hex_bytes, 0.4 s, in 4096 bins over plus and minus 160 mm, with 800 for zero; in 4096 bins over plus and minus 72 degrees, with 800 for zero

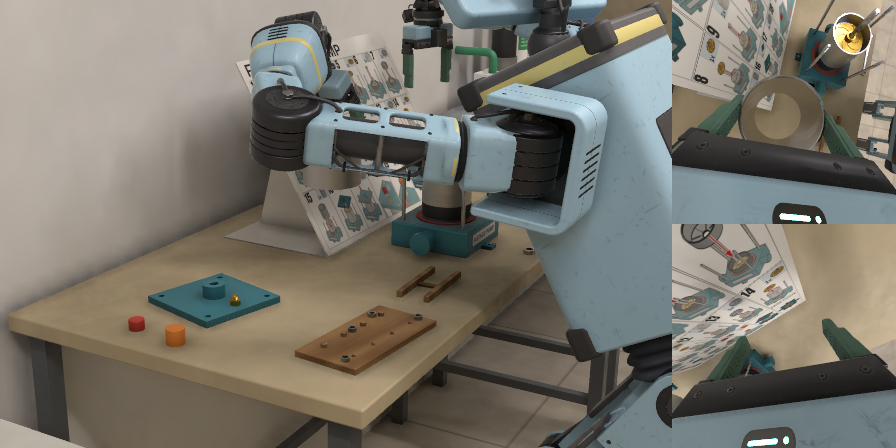R 202 378 2263, 1 100 0, 77 -1 64, 101. L -6 387 1793, 26 85 45, 87 -1 -49, 103. Base. Camera 638, 0 30 95, 100 0 0

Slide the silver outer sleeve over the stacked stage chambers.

80080080080080080013DCF3A96855800800800256800800800
